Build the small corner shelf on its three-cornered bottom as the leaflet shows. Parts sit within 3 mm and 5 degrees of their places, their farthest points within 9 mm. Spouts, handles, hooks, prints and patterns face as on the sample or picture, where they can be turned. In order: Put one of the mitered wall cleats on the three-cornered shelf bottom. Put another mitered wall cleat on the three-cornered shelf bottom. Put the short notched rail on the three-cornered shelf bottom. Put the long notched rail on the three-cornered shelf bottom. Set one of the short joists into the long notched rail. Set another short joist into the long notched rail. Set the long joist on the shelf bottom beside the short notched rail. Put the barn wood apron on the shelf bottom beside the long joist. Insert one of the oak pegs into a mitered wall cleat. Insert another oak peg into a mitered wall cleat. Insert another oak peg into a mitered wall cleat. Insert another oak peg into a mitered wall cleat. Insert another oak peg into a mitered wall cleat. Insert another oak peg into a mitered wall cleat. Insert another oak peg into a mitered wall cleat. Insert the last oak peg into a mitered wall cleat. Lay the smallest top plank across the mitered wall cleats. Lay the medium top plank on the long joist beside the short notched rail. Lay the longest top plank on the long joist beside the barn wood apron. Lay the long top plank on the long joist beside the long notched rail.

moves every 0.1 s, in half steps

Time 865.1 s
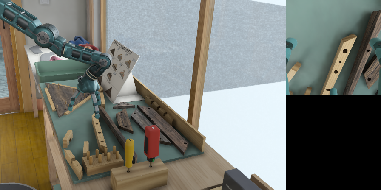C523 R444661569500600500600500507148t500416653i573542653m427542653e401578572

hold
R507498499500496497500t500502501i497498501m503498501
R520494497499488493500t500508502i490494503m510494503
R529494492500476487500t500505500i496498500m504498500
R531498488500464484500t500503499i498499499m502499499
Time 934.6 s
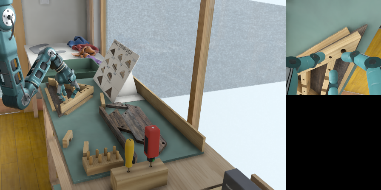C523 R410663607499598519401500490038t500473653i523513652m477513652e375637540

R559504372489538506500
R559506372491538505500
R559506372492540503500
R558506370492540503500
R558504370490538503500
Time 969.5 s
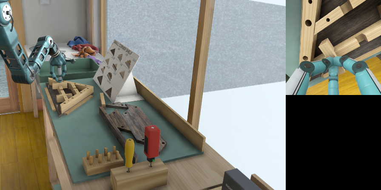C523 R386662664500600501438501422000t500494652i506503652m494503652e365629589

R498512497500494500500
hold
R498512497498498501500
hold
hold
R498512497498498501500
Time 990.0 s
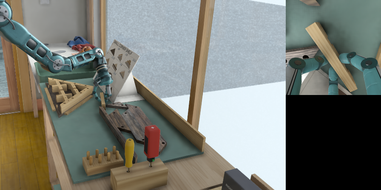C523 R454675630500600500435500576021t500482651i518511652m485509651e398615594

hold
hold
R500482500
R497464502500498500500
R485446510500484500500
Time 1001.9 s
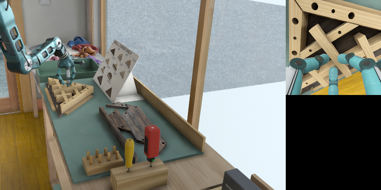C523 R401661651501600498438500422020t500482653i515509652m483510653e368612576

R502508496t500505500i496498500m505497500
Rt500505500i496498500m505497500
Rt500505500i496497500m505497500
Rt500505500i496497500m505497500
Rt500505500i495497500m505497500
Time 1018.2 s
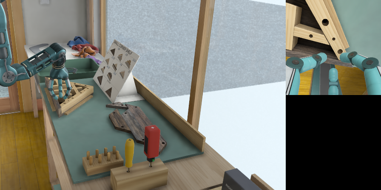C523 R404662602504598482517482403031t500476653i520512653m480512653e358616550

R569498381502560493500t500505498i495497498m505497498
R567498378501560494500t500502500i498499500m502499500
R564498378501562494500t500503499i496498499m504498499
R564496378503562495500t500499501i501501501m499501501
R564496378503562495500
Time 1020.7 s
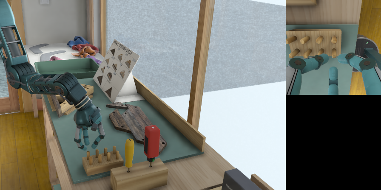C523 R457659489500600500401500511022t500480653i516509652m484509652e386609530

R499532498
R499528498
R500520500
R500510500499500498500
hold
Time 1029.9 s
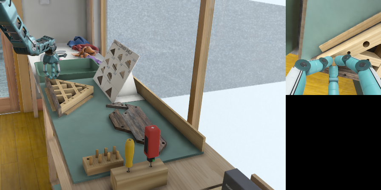C523 R370666687500600503515503401005t500490651i510506652m490506652e365598604

Rt500499500i501500500m499500500
Rt500499500
Rt500499500i501501500m499501500
Rt500498500i501501500m499501500
Rt500497500i503502500m497502500
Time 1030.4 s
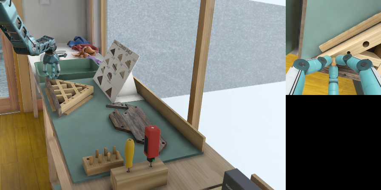C523 R370666687500600503515503401010t500487652i512507652m488507652e365598603

Rt500496499m497502499
Rt500498500
Rt500498500m498501500
R500494500t500498501i502501500m498501501
R500480500t500497501
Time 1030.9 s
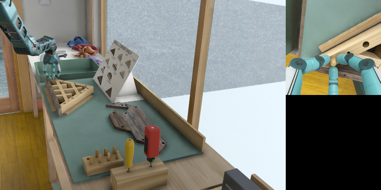C523 R370666687500600503515503401018t500483652i515509652m485509652e365598603

R503466495500498500500
R526466469496490495500
R551474439491480492500
R570490411490472490500
R576502396488464489500
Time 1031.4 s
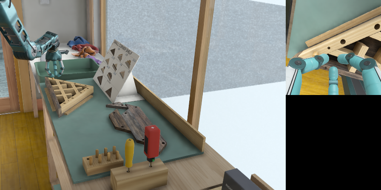C523 R379660676505600499527498404021t500481653i516509652m484509652e368603595

R576510386490460487500
R573506386490458487500
R570504386491458489500
R571500387491458489500
R572498384490460487500
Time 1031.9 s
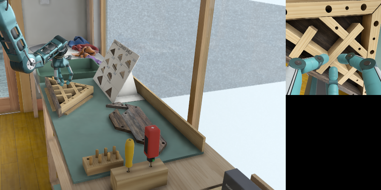C523 R398661647516599496559487420021t500481653i516509652m484509652e371611576

R573496386490462487500
R576500386489464486500
R576506386490464485500
R573516386489462483500
R570522386489462483500
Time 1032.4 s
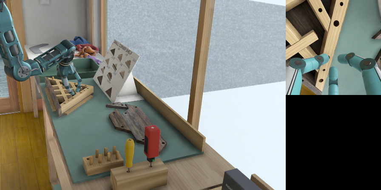C523 R415661621528596497578475442021t500481653i516509652m484509652e370615562

R569526384488462484500
R569526384488462484500
R568528383488460484500
R565530382486460486500
R561532380483460488500
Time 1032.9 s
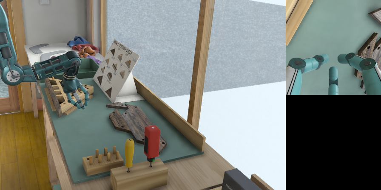C523 R434668588542591502589459478021t500481653i516509652m484509652e366616554

R560530379480460491500
R557526376481458495500
R556520374479456499500
R553512371481454505500
R553502371482454509500
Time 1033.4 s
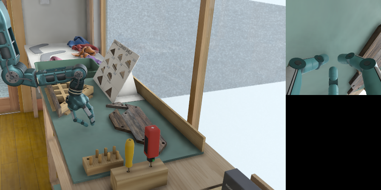C523 R448674557543590506588456519021t500481653i516509652m484509652e372615552

R552490369483456514500
R548482367481458518500
R542474367480460523500
R539468369481460528500
R536458372482460529500
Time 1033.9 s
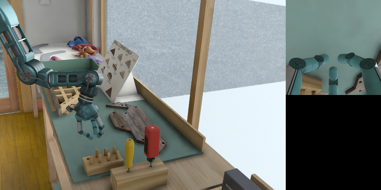C523 R458669524524597507580476556021t500481653i516509652m484509652e393609543

R533450374484462531500
R528450384487466528500
R524456395489468524500
R519470418492474516500
R515484445495482507500
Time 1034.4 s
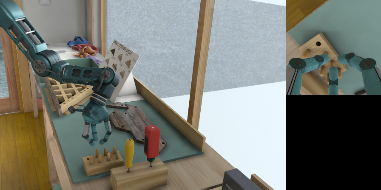C523 R463658496501600501562498578021t500481653i516509652m484509652e412595531

R509494473497490502500
hold
R503498500
hold
R501502502
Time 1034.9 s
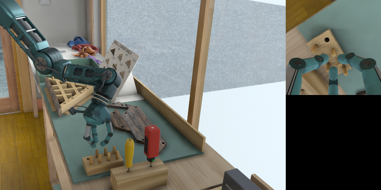C523 R465658493499600500559500581021t500481653i516509652m484509652e414593530

R500518500
R498534501
R498538501499502498500
R498532501
R498518501
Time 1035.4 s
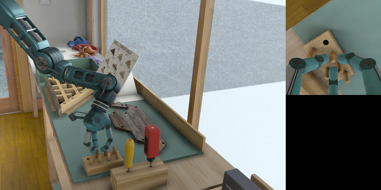C523 R464665493500600500559500580021t500481653i516509652m484509652e414592530

R500506500
hold
Rt500503500i498499500m502499500
Rt500505500i496498500m504498500
Rt500505500
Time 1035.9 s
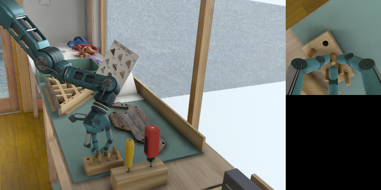C523 R464665493500600500559500580016t500484653i514508652m486508652e415592530

Rt500505500i496498500m504498500
Rt500505500i496498500m504498500
Rt500505500i496498500m504498500
Rt500500499i501500500m504497500
Rt500505497i495497497m505497497
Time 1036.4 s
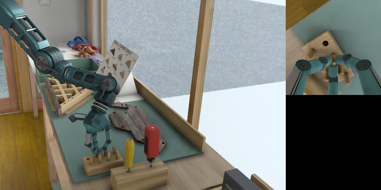C523 R464665493500600499559500580010t500487653i512507653m490506653e415592530

Rt500511494i486492492m513493492
Rt500514493i483490490m514492490
hold
Rt500512494i485491491
hold
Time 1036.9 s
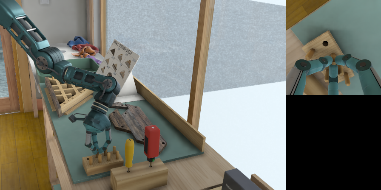C523 R464665493500600500559500580006t500489652i511506652m491505652e415592530

hold
R500482500
R500464503500498500500
R500450513500494500500
R496450531501488502500
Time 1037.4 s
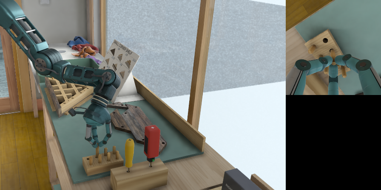C523 R464658494500600499557500582006t500489652i511506652m491505652e413594531

R489466570502472503500t500513493i484490490m514492491
R480488607502454506500t500514492i482489488m516491489
R467502629501444507500t500516491i480488486m518490487
R456506632502440506500t500517491i479487486m519489487
R448506631502440506500i479487486
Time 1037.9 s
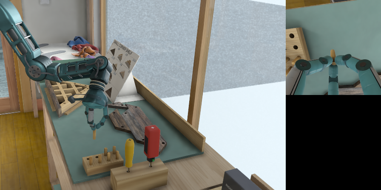C523 R457656523496600500517501598006t500489652i511506652m491505651e399606545

R445502627502440503500i479487486
R445498627503438500500
R448494628504438499500
R449492629504438499500
R451492631506438501500
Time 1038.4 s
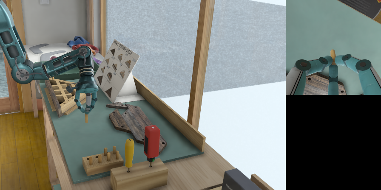C523 R443654556496600499463500593006t500489652i511506652m491505651e379614555

R448494631504436502500
R447496629503436500500i480487485
R447496629503436500500i480487485
R447496629504436499500i480487485
R446496632503436500500i480487486
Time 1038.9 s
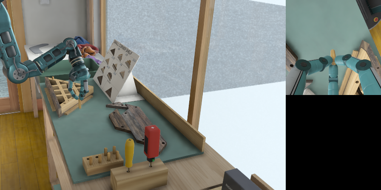C523 R431653585497600497422499563006t500489652i511506652m491505651e369615559

R448496631503436500500i480487486
R449494632504436502500i480487486
R449496632504436502500i480487486
R448498633504436502500i480487486
R446500632502438503500i480487486
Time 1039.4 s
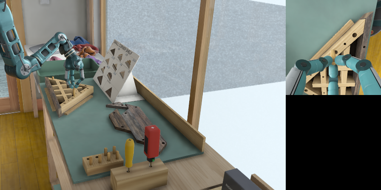C523 R415652622498600497400498505006t500489652i511506652m491505651e369614568

R446500632504438505500i480486486
R448500633504438505500i480486486
R448498633502438503500i480486486
R448496633502440503500i480486486
R443492632504440502500i480486486m518490488
